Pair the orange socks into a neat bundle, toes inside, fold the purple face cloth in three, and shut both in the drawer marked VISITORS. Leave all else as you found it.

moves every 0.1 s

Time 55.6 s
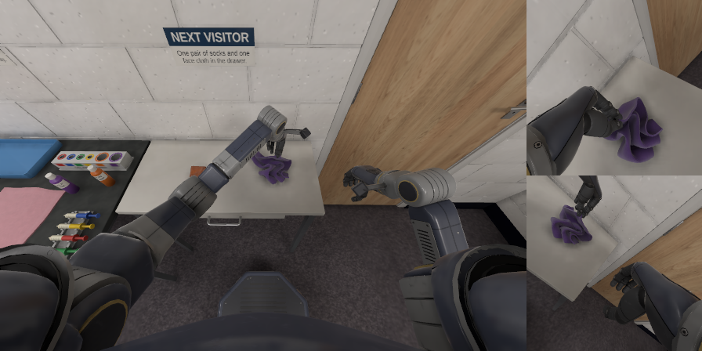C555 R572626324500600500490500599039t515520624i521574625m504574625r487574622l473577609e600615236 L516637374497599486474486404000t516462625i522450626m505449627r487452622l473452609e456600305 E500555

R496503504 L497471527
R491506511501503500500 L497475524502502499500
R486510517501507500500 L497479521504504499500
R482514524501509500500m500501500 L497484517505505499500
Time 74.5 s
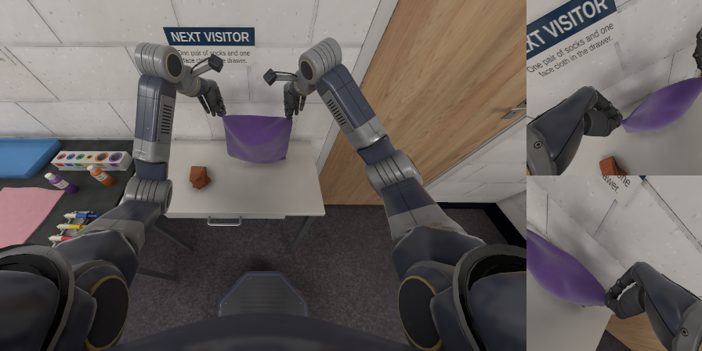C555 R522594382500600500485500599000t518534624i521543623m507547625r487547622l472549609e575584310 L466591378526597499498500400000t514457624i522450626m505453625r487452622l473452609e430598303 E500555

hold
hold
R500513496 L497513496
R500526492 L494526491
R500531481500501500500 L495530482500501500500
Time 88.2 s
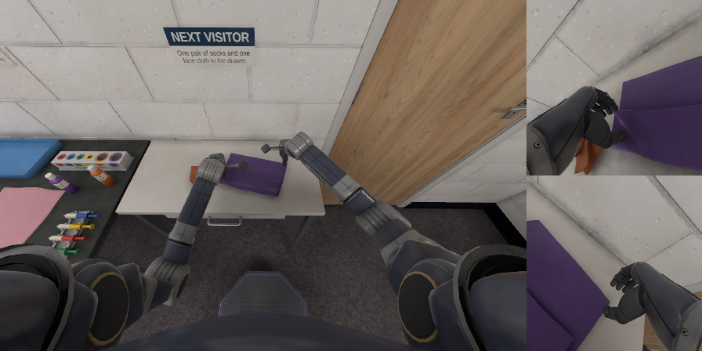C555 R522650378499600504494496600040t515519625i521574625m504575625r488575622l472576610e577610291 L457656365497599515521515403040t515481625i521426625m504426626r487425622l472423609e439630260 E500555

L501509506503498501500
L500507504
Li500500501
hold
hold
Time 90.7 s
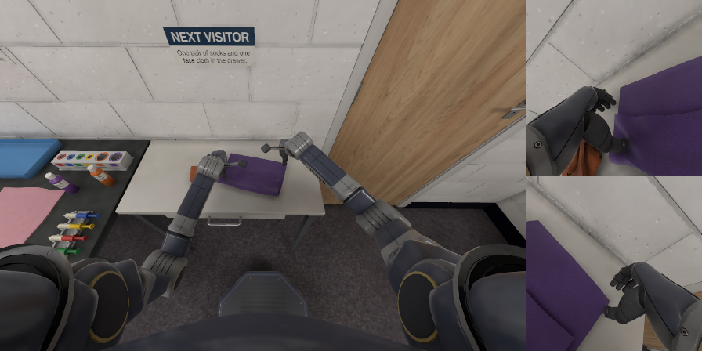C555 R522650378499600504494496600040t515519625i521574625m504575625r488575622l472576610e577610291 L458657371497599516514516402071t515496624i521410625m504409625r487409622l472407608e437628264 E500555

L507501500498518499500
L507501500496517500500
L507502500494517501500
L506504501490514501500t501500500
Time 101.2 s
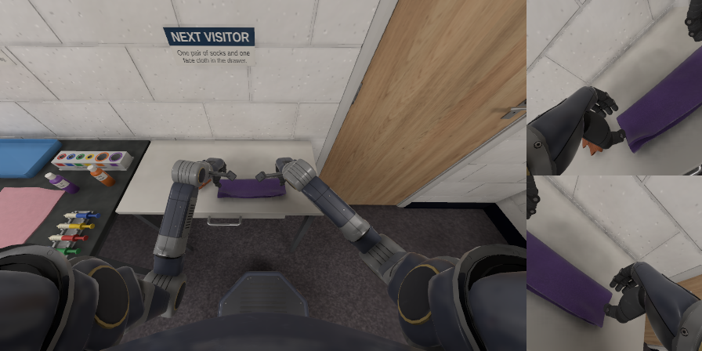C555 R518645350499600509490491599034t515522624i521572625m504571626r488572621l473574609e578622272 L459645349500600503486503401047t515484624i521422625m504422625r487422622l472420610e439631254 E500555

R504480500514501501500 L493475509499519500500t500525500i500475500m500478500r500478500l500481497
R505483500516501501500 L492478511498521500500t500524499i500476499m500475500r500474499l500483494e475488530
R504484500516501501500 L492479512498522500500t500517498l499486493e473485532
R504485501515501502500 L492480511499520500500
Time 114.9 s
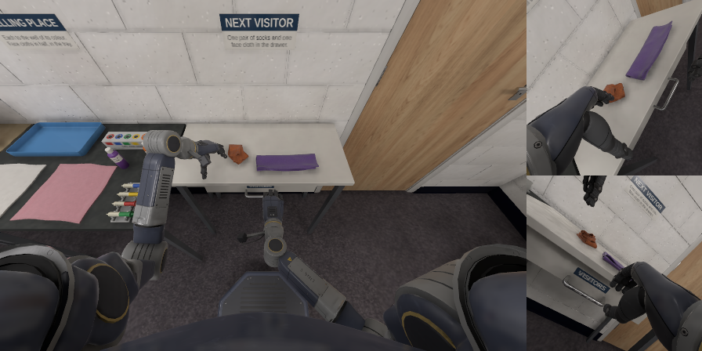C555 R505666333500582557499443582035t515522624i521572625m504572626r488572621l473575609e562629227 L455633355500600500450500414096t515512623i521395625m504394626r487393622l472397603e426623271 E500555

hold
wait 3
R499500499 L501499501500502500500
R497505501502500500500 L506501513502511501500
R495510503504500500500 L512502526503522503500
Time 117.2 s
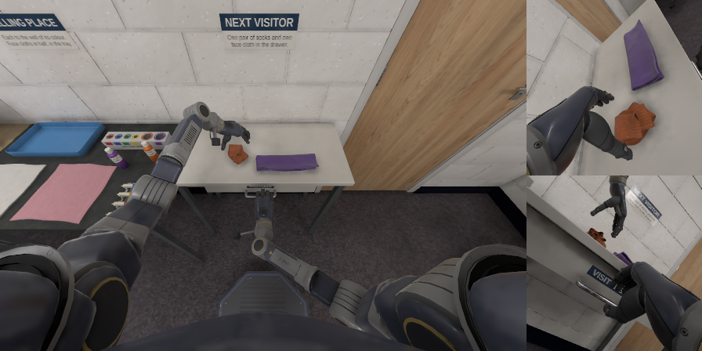C555 R497681344500571571500429571035t515522624i521572625m504572626r488572621l473575609e555632246 L470644393493598516408500460096t515512623i521395625m504394626r487393622l472397603e432600303 E500555

hold
hold
hold
hold
L500499499
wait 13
R500505504 L500509499
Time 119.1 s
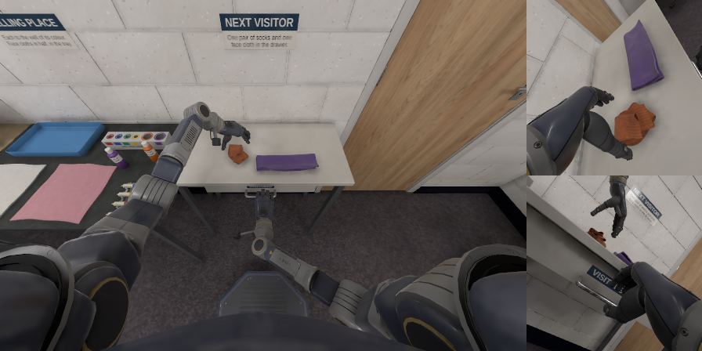C555 R498682344500571571500429571035t515522624i521572625m504572626r488572621l473575609e555632246 L470645394493598516408500460096t515512623i521395625m504394626r487393622l472397603e432600303 E500555

R500510510 L500518499500499500500
R500511512 L501523498
R500511511 L500522498500499500500
R500511511 L500522499501499500500
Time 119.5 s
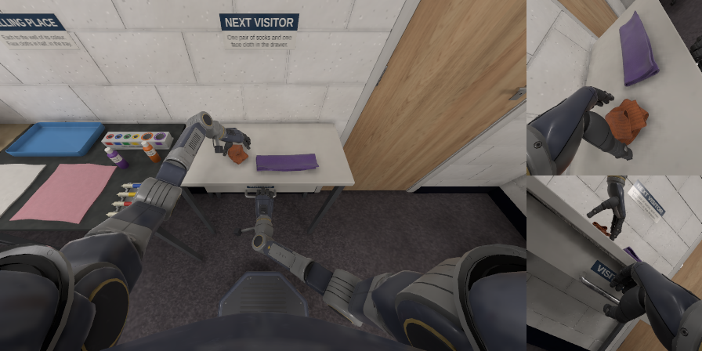C555 R497687350500571571500429571035t515522624i521572625m504572626r488572621l473575609e552631252 L470655393493599516409500459096t515512623i521395625m504394626r487393622l472397603e434601302 E500555

R501510510 L501520499501499500500
R501506506 L501512498
L500503498
hold
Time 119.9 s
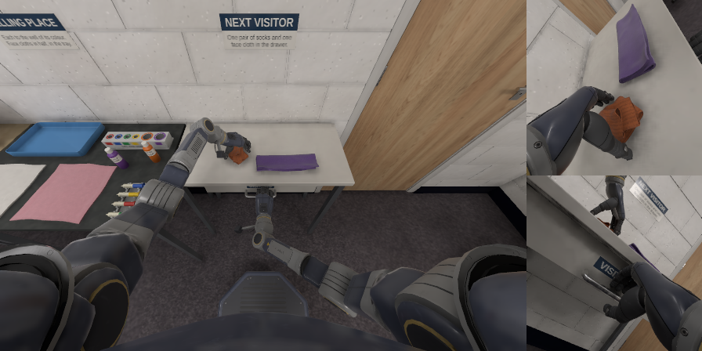C555 R497689352500571571500429571035t515522624i521572625m504572626r488572621l473575609e550631256 L470659393493598516409500459096t515512623i521395625m504394626r487393622l472397603e435603302 E500555

Rt500505500i500495500m500495500r500496500l500496500 Lt500490502i500504501m500504500r500504500l500504502
Rt500506500m500494500r500495500l500495500 L500499499t500482502i500512501m500512500r500512500l500510505
Rt500506500i500495500m500494500l500495500 Lt500484501r500512500l500510505
Rt500505500i500494500m500494500r500495500l500495500 Lt500489500i500508499m500511500r500512500l500511503
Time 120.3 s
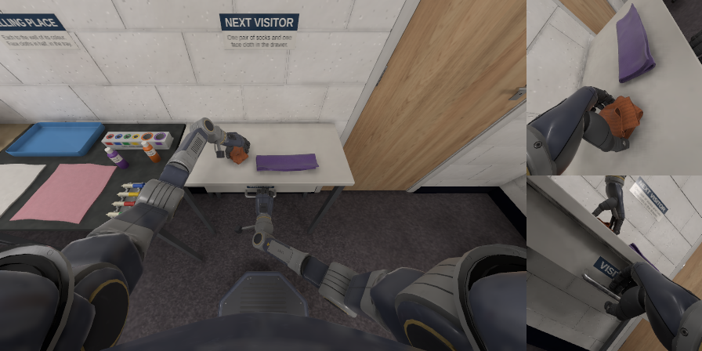C555 R498689352500571571500429571024t515528625i521567626m504565626r488568621l473570609e550631256 L470660393493598516409500459075t515496625i521407626m504405626r487405622l473407608e435603302 E500555

Rt500505500i500495500m500494500r500496500l500495500 Lt500489500i500508499m500512500r500512500l500511502
Rt500504500i500494500m500494500r500495500l500495500 Lt500486500i500510500m500512500r500512500l500512501
Rt500505500i500494500m500494500r500495500l500495500 Lt500487500i500511500m500512500r500512500l500512500
Rt500505500i500494500m500494500r500496500l500495500 Lt500490500i500512500m500512500r500512500l500511500
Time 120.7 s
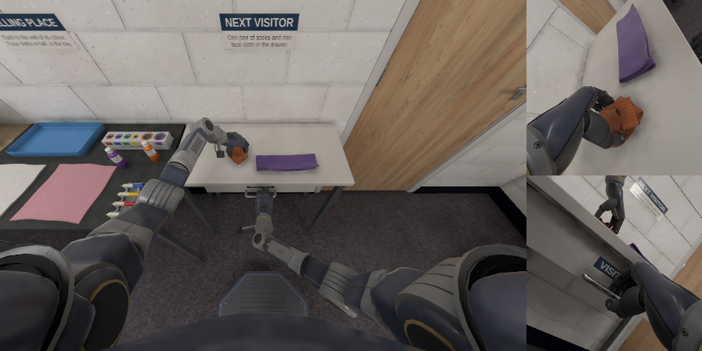C555 R498689352500571571500429571011t515533625i521559626m504558626r488561621l472563609e550631256 L470659393493598516409500459047t515481625i521419626m504419626r487420622l473423609e435603302 E500555

Rt500505500i500494500m500494500r500495500l500495500 Lt500493500i500512500m500512500r500512500l500503500
Rt500505500i500494500m500494500r500495500l500495500 Lt500498500i500505500m500506500r500505500l500503500
Rt500505500i500494500m500497499r500495500l500495500 Lt500497500i500506500m500505500r500505500
Rt500502499i500497499r500496500l500493500 Lt501490498i500506499m500503499r500506500l500506500
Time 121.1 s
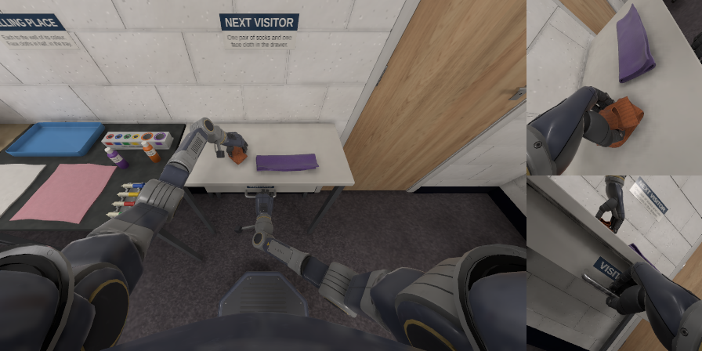C555 R498689352500571571500429571003t515537625i521555627m504553626r488557622l472557609e550631256 L470659393493598516409500459033t515477625i521429626m504429626r487429622l473428609e435603302 E500555

Rt501512495i499492496m500496497r500498499l500492500 Lt502479494i500512497m500506498
Rt503523490i499487494m501493497r500496498 Lt502475492i500514496m500508497r500506500l500505500
Rt504530486i499485493m501491496r501495498l501498499 Lt501488496i500507498m500505499
R500500498500500501500r501497499l502496499 Lt500500501i500501501r500504500l500504500
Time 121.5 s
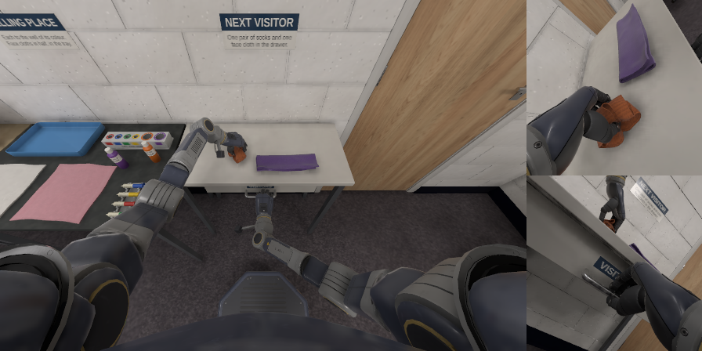C555 R498689352501571571499429571000t515538624i523552625m504551625r488556621l472554610e550631256 L470659393493598516409500459007t516459620i521438623m504436623r487436622l472433609e435603302 E500555

Lt500505502i500500501m500500501
Rt503528487m500494497r500497499l501497499 Lt500506503i500500501r500503500l500503500
Rl501496498 Lr500503500l500503500
Lt499504502m500500501
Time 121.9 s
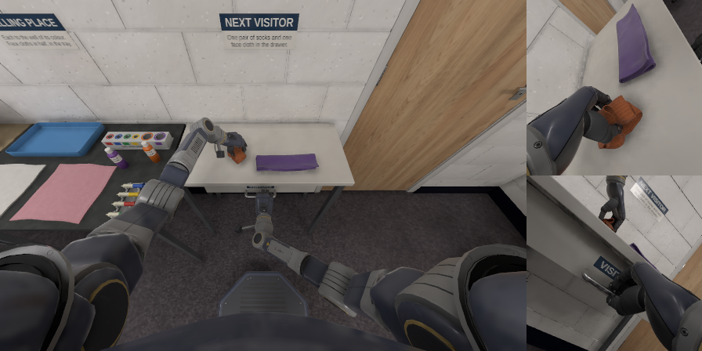C555 R498689352501571571499429571000t516539624i523552625m504551625r488556622l472554610e550631256 L470659393493598516409500459014t516465623i521437625m504436624r487439622l472437610e435603302 E500555

Lm500501501r500502500
Ll500501500
L500498498r500502500l500502500
Lm500501500
Lt500501500
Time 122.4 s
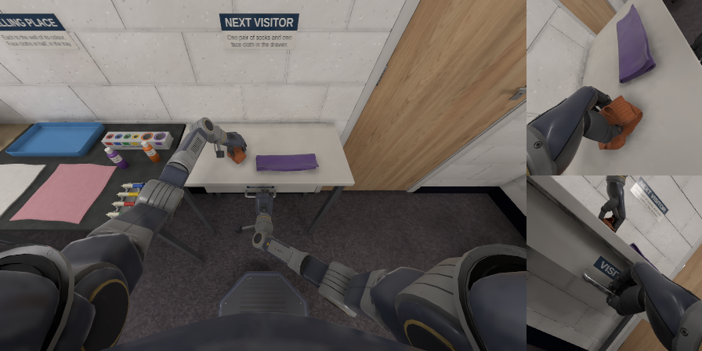C555 R498689352501571571499429571000t516539624i523552625m504551625r488556622l472554609e550631256 L470659393493598516409500459016t515467624i521437625m504437625r487442622l472440610e435603302 E500555

Rm500495497r501496498l502497499
hold
Lt501494498i500503499m500502499
Lt502484495i499508498m500504498
Lt503475490i499513496m500507497
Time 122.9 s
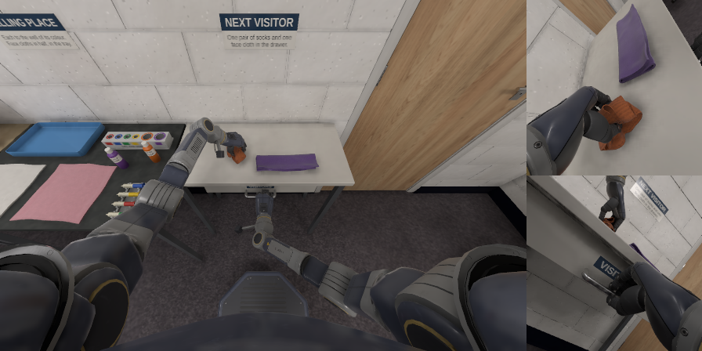C555 R498689352501571571499429571000t516539624i523552625m503551625r488555621l473554609e550631256 L470659393493598516409500459009t516463623i521440624m504439624r487442622l472440609e435603301 E500555

Lt502477490i499512496
Li500512496m500505499r500501500l500501500
Li500513496
Lt503481491m501505498r500502500l500502500
Li499514495m501506498
Lt502480491i499515495r500502500
Lm500506498
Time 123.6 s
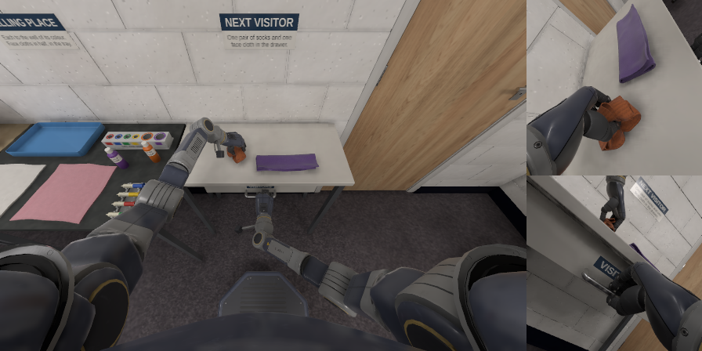C555 R498689352501571571499429571000t516539624i523552625m503551625r488555621l473554609e550631256 L470659393493598516409500459002t516458621i521440625m504441624r487444622l472442609e435603302 E500555

R499499494 L500492497m500506498l500501500
R499499486498499502500 L500480495i499516494m500507497r500502500l500502500
R499499479496499502500 L499473491t502479490e488500496
R499498474496500502500 L498474485
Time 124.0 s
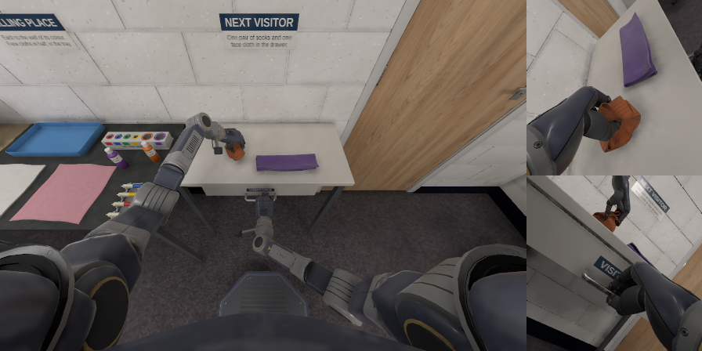C555 R498690346500573568499432573000t516539624i523552625m503551625r488556621l473554609e552631252 L469651391493598517409500459002t516458622i522440625m504442624r487446622l472444610e432604300 E500555

R499499469496500502500 L496480479498501500500
R499499464494499502500 L494486473496503499500
R499498459492499502500 L492491467496504499500
R499498456492500502500 L490495462496505499500
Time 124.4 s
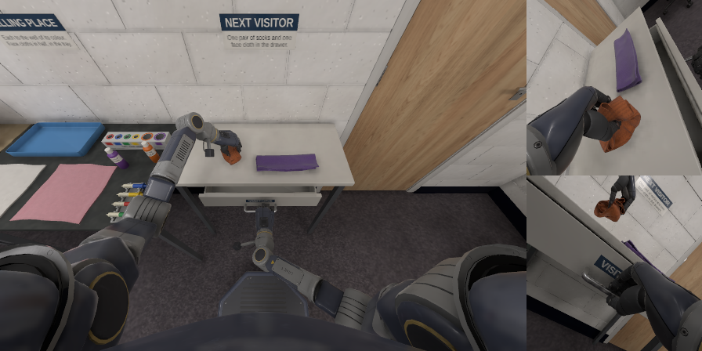C555 R498690331500580561499439580000t516538624i523552625m503551625r488555621l473554609e557632241 L466646378495599512407500462002t516458622i522440625m504442624r487446622l472444609e426608293 E500555

R499499455492500502500 L489497459495505498500
R499499455492500502500 L489498459495505498500
R499499454492499501500 L489498460495505499500
R499499454492499501500 L489497460495505499500
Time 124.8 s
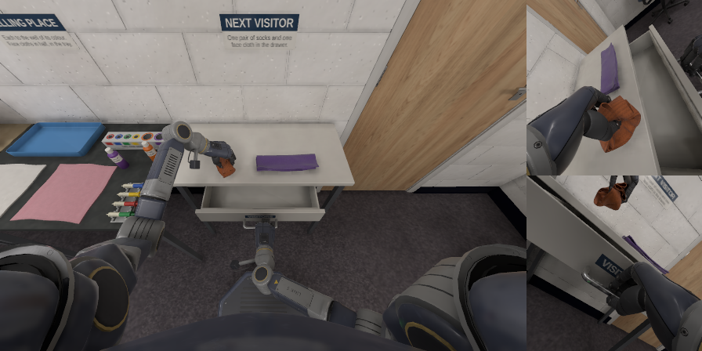C555 R498690315500585553499448585000t516538624i523552625m503551625r488555621l473554609e563630232 L462645363497600507405500468002t516458622i522440625m504442624r487446622l472444609e423616283 E500555

R499499454492500502500t503528487i496486493m501496498l501498499 L489497460495505498500
R499499454492500502500 L489498459495505498500
R499499464494500502500t501515495i499493497m500498499r500498499l500499500 L492498468496504499500e496507483
R500498482497500502500t501500500i504499500m499500500r500501500l501500500 L497499485
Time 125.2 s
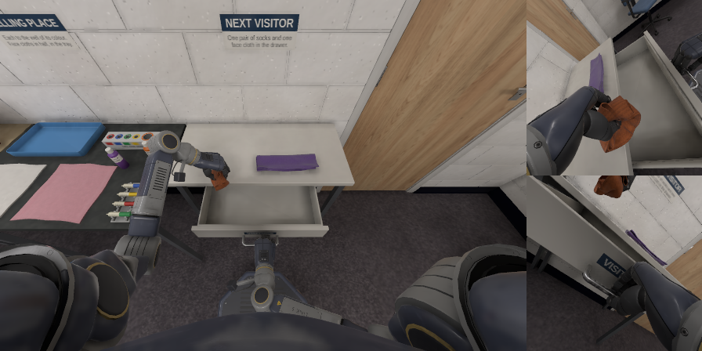C555 R498690297500590543499457590000t515538624i520552624m504551625r488555621l472554609e568628226 L458644347500600501403500475002t517458622i522440625m504442624r487446622l472444609e422621274 E500555

R500498495t501498500i505502500m499502500r500502500l501501500
R499499499499500502500t501498499i502503500m500503500r500503500l500503500 L501500500
Rt500498499i502504500m500504500r500504500l500503500
Rt500493500i501509501m500510500r500508500l500509500
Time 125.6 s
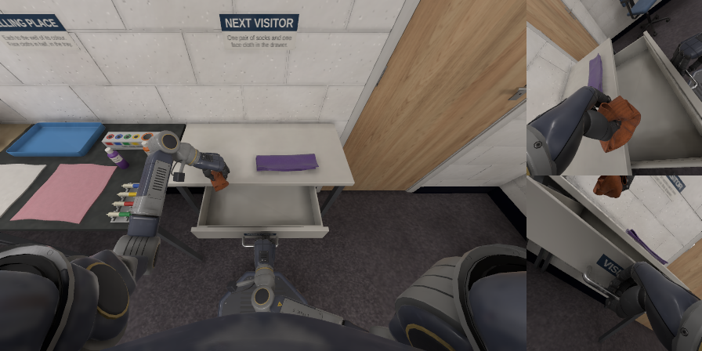C555 R498690296499591542500458591006t516534624i523556625m503554625r488559621l473557609e568628225 L457644347500600500403500475002t517458622i522440625m504442624r487446622l472444609e421620273 E500555

Rt500486500i500514501m500514500r500511500l500514500
Rt500490500i499512500m501513500
Rt500496500i498507500m501510500l500508500
Rm501508501
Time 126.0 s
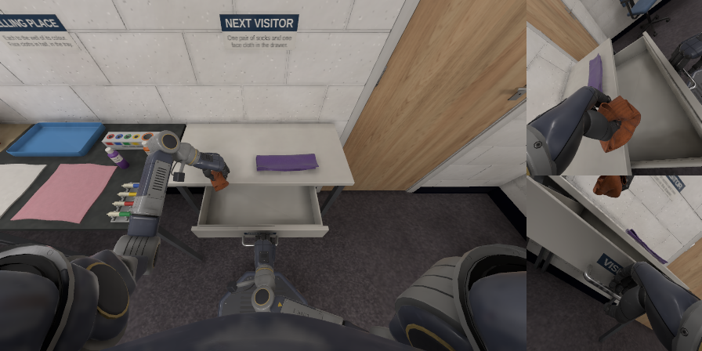C555 R498690296498591542500458591029t515523624i523568625m504566625r488569621l473570609e568628225 L457644347500600500403500475002t517458622i522440625m504442624r487446622l472444609e421620274 E500555

hold
Ri499500500m500505501
Ri499500500
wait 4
L501500500
Rm500502500
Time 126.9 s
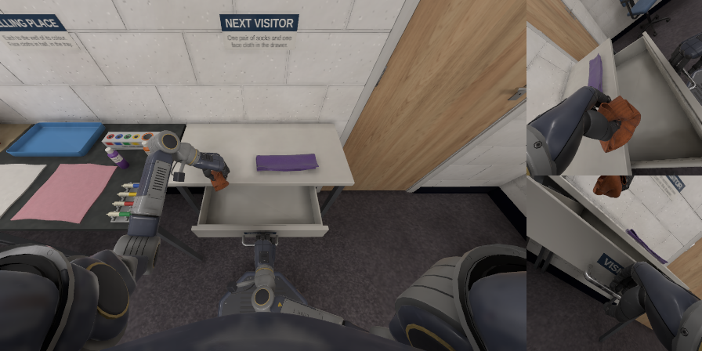C555 R498690296498591542500458591030t515524624i521569625m504570625r488569621l473571609e568628225 L458644347500600500403500475002t517458622i522440625m504442624r487446622l472444609e421620274 E500555

hold
hold
hold
R501486495 L502505484500503500500
R503472491500499500500 L504511470500507500500
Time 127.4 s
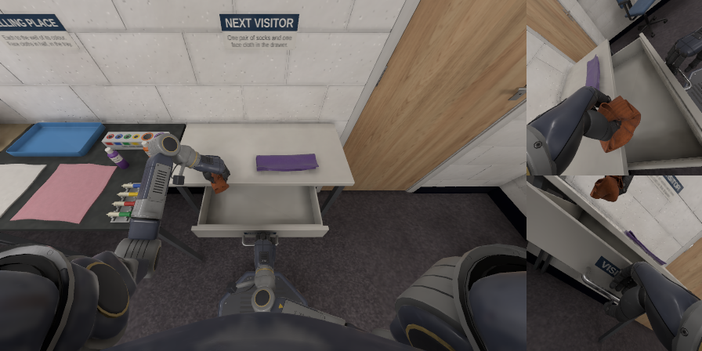C555 R498686295498591542500458591031t515525624i521569625m504572625r488569621l473571609e569627223 L458646342500600500402500478002t517458622i522440625m504442624r487446622l472444609e422621271 E500555

R511466492497495499500m500499500 L504516470500506500500
R519464499495491498500m500498500 L503519478500504500500
R528461507494487498500m500498500 L502522486
R534460512493485498500 L500524491
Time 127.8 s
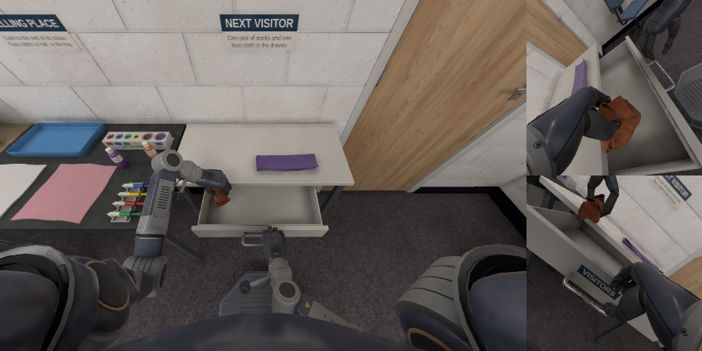C555 R505672295495593535488464593030t515524624i521569625m504570625r488569621l473571609e577620212 L459654335501600500401501483002t517458622i522440625m504442624r487446622l472444609e426626263 E500555

R533462515493484498500e526482488 L500522494
R529466516494485498500e531490508 L500520495
R520475512496489499500e520495509 L500514497
R509488505498495499500e498498494 L501506498
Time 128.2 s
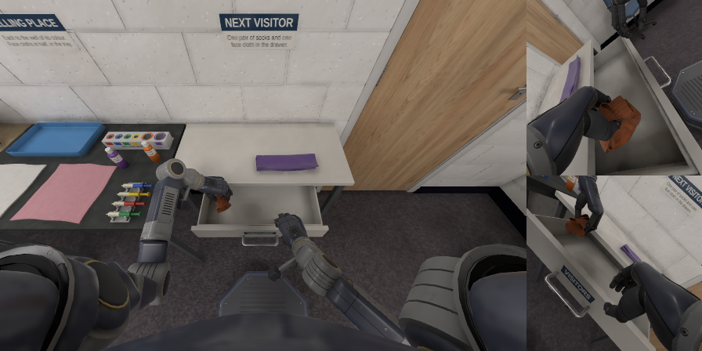C555 R517657301491596525467474591030t515525624i521569625m504570625r488569621l473571609e588614210 L459662333500600500401500483002t517458622i522440625m504442624r487446622l472444609e429628258 E500555

R503497500e482499483
Re477499481 L499499498
Re476499482
Re476499484
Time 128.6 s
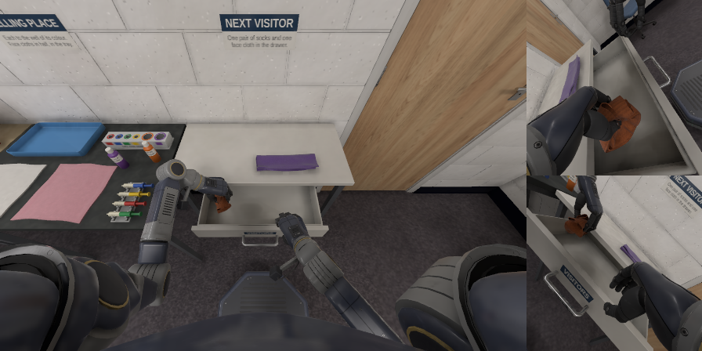C555 R518657301492597525467474591030t515525624i521569625m504570625r488569621l473571609e579614203 L459663333500600500401500483002t517458622i522440625m504442624r487446622l472444609e429628258 E500555

Re476498485
Re476497486
Re476496487
Re476496488
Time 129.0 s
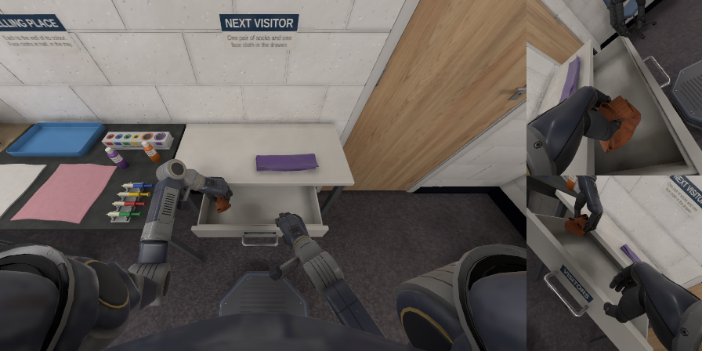C555 R518657301492597525467474591030t515525624i521569625m504570625r488569621l473571609e569612197 L459663333500600500401500483002t517458622i522440625m504442624r487446622l472444609e429628258 E500555

Re476496490
Re476496491
Re476495492
Re476495493
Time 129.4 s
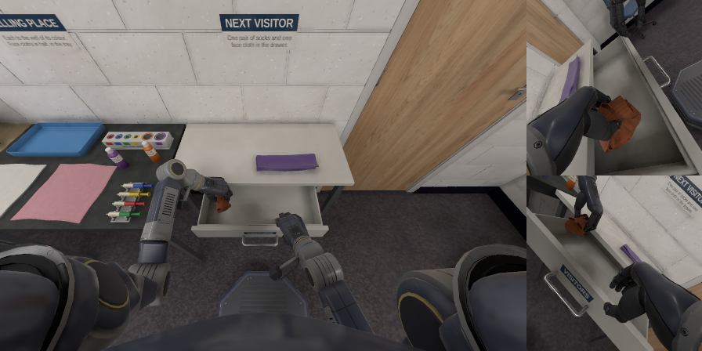C555 R518657301492597525467474591030t515525624i521569625m504570625r488569621l473571609e558611192 L459663333500600500401500483002t517458622i522440625m504442624r487446622l472444609e429628258 E500555

Re476495494
Re475494495
Re475493496
R501499500t500498500i500502500m500502500r499503501l500503500e476494498
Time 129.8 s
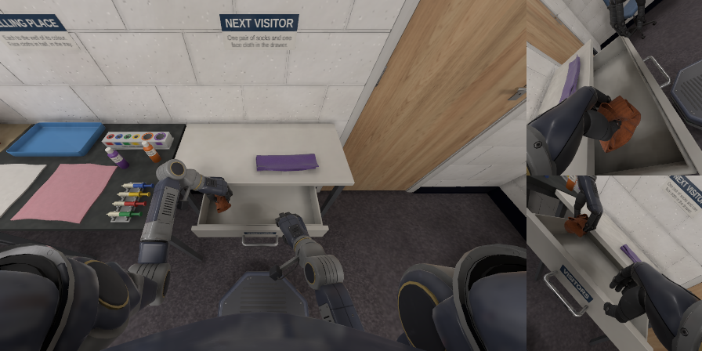C555 R518657301492597525467474591030t515525624i521569625m504570625r488569621l473571609e547608190 L459663333500600500401500483002t517458622i522440625m504442624r487446622l472444609e429628258 E500555

R511494510498494499500t500490500i500510500m500510500r499511501l500509500e496514514 L500505499
R524486526496487497500r500510500e519538540 L501513498
R531481538495482496500l500507500e523550563 L501517499
R533482543494481496500m500502500e512546579 L501517499
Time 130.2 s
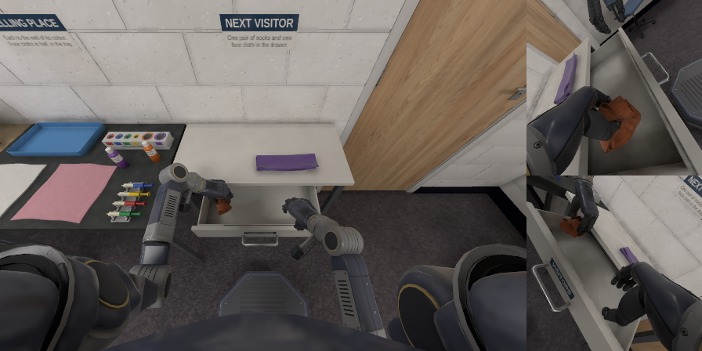C555 R526653311492598519451480585048t515516624i521578625m504579625r488579621l473580609e550620205 L459667333500600500401500483002t517458622i522440625m504442624r487446622l472444609e430628258 E500555

R532483544494481496500 L501516499
R531483543494481496500 L500516499
R531483542494481496500 L500516499
R531484543494482496500 L500515499
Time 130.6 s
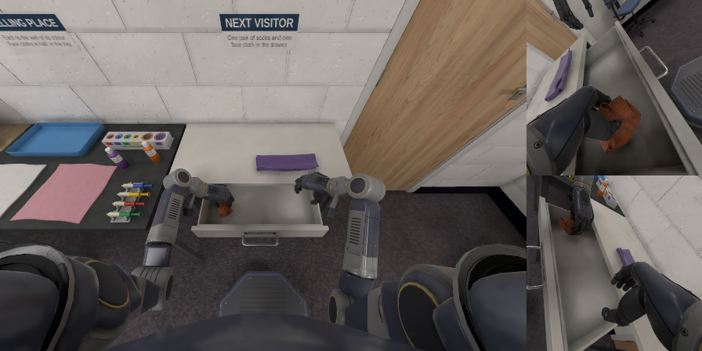C555 R542645332495600507425492566050t515515624i521579625m504579625r488580621l473582609e553632243 L459676332500600500401500483002t517458622i522440625m504442624r487446622l472444609e431629256 E500555

R526488543496483496500 L500513499
R519493542498486497500 L500511499
R512499541500488498500 L500509499
R507503541501489499500 L500508499
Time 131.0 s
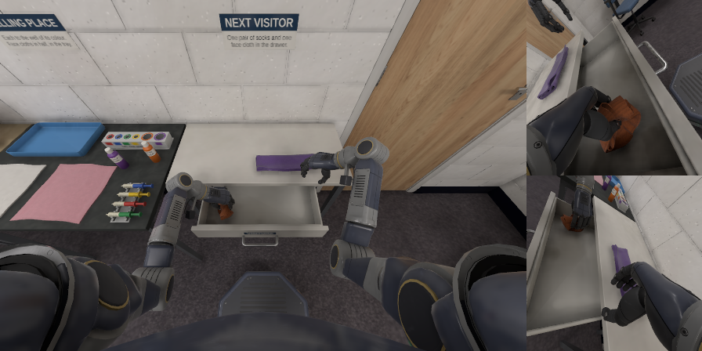C555 R549643351497600503413496549050t515515624i521579625m504579625r488580621l473582609e558627271 L459681332500600500401500483002t517458622i522440625m504442624r487446622l472444609e432629255 E500555

R505505541502489499500 L500507499
R505505541502489499500 L500506499
R505505541502490499500 L500506499
R505505540502490499500 L500506499
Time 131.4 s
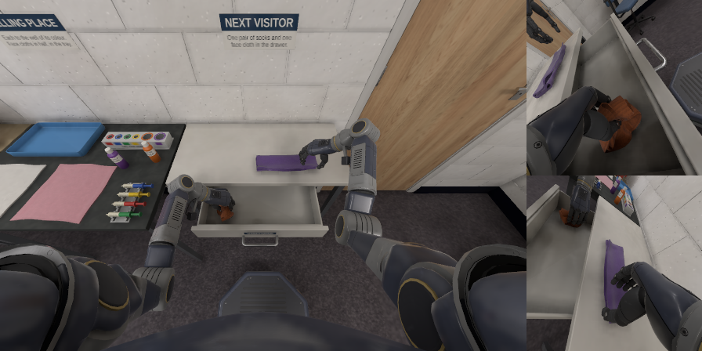C555 R551645367498600504407497535050t515515624i521579625m504579625r488580621l473582609e562617288 L459683332500600500401500483002t517458622i522440625m504442624r487446622l472444609e432629255 E500555

R504505538502490499500 L500506499
R504505535502491499500 L500506499
R503504529502493500500 L500505499t501481491i498514495m500505498r500499500l500499500
R501502515502496500500 Lt500498499i499500499m500493501r500488502l498488502
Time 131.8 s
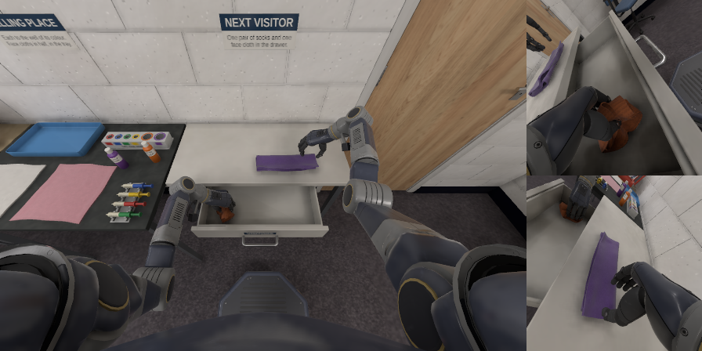C555 R553648383497600505402496521050t515515624i521579625m504579625r488580621l473582609e566601303 L459686332500600500401500483002t517458622i521440625m504442624r487445622l472443610e432629255 E500555

R500500503 Lt498526504i500478501m500480502r500475502l500476502
Lt499542503i500467500m500468501r500465500l500466498
Lt499541501i500469499r501475498l502477497
Lt500523499i500484499m500482499l502485496
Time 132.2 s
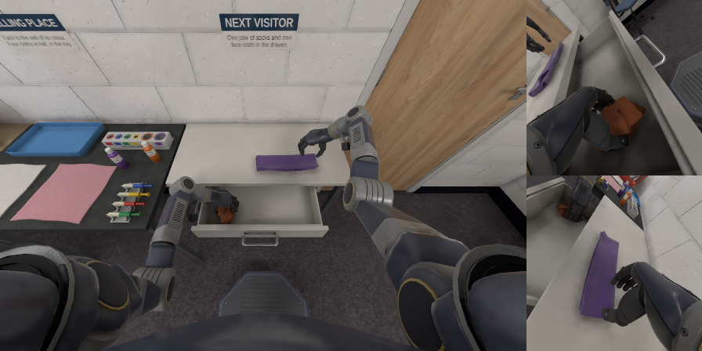C555 R552648383498600506402497521050t515515624i521579625m504579625r488580621l473582609e566600304 L459686332500600500401500483067t515493625i521410626m504413626r487412623l471411609e432629255 E500555

Lt500507499r500493498l501493497
hold
Li500501500m500499500
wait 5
R499498498
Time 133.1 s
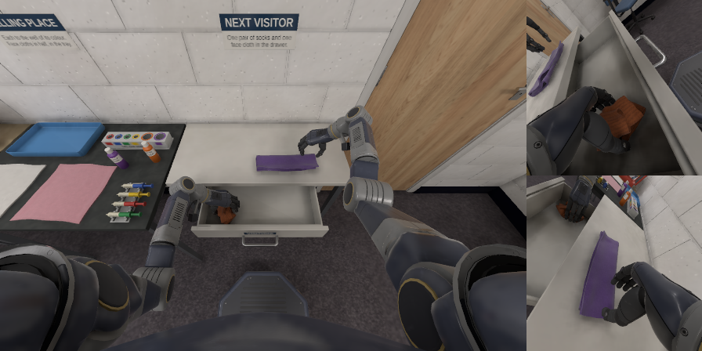C555 R552648383498600506402497521050t515515624i521579625m504579625r488580621l473582609e566600304 L459686332500600500401500483080t515501624i521406625m504405625r487405621l473407608e432629255 E500555

hold
R500499498
hold
hold
L500480499
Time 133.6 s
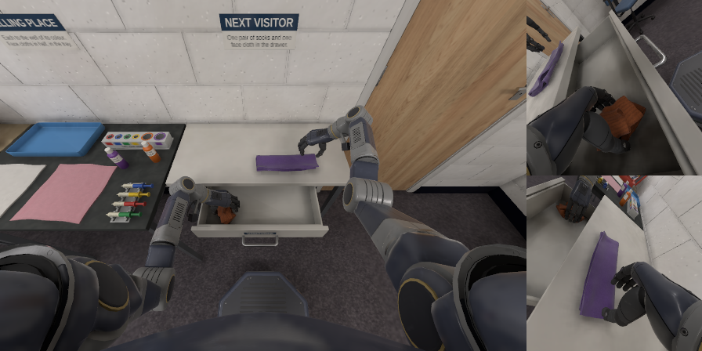C555 R552648383498600506402497521050t515515624i521579625m504579625r488580621l473582609e566600304 L459685332500600500401500483080t515501624i521406625m504405625r487406621l473407608e432629255 E500555

L500461499
L501455500
L502456501t500496500i500504500m500504500r500505500l499505501e490496509
L507457507t500488500i500512500m500512500r500513500l499511501e486493517
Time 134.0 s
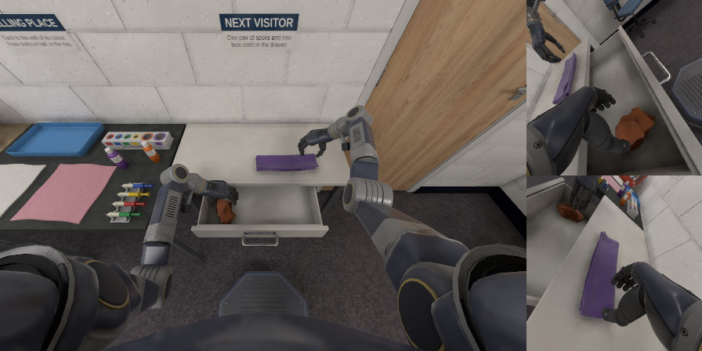C555 R552648383498600506402497521050t515515624i521579625m504579625r488580621l473582609e566601304 L459666333500600500401500483076t515499624i521408625m504408625r487408621l473411609e430629256 E500555

L513459514i500512500m500512500r500513500l500505501
L520461521t500493500i500505500m500507500r500505500l500500499
L524464525t500493500i500503500r500504500l500502499
L527470528t500499500i500503500m500503500l500503500
